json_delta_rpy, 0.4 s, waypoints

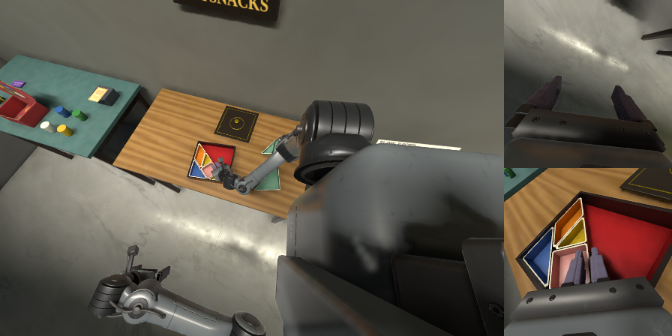R 422 -394 857, 60 -56 -58, -73 -67 -11, 15. L 514 113 1049, 7 -6 -100, -100 -6 -6, 94. Base. Head -83 69. Camera 167 -55 1763, 4 -36 -93, -99 -12 0

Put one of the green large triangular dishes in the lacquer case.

{"right": {"position": {"x": -12.1, "y": -5.8, "z": 38.8}, "rotation": {"roll": 0.1, "pitch": 0.0, "yaw": 0.5}}, "base": {"forward": 0.2, "left": -0.2, "turn_left": 0.0}}
